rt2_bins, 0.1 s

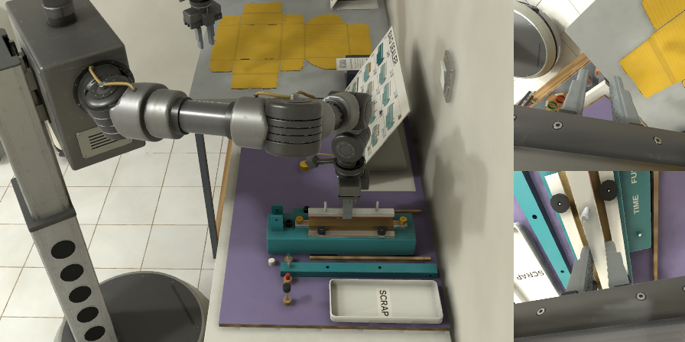R 500 -462 921, 0 0 -100, 53 85 0, 17. L 510 341 985, 0 0 -100, 99 11 0, 28. Base. Camera -142 -1332 1973, 33 69 -65, 88 -47 -6

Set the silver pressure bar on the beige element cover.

0 128 127 126 128 128 128 255 128 128 128 128 128 128 189 128 128 128
